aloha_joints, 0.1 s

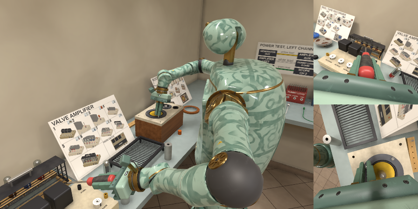R joints 80 70 -86 123 -117 80 -42, 399 -254 170, 9 29 -95, 95 -32 -1, 8. L joints 37 100 -75 139 -24 -54 -44, 418 394 229, 95 -1 -30, -1 -100 1, 29. Torso joints 358. Base. Camera 99 880 735, 24 -89 -40, -96 -26 0
[0.648, 1.748, -1.310, 2.420, -0.423, -0.944, -0.763, 0.26, 1.396, 1.225, -1.494, 2.148, -2.041, 1.394, -0.736, 0.07, 0.358, 0.000, 0.000, 0.000]

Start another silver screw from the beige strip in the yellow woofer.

[0.649, 1.748, -1.310, 2.420, -0.424, -0.945, -0.762, 0.00, 1.390, 1.223, -1.496, 2.145, -2.043, 1.386, -0.735, 0.05, 0.358, 0.000, 0.000, 0.000]
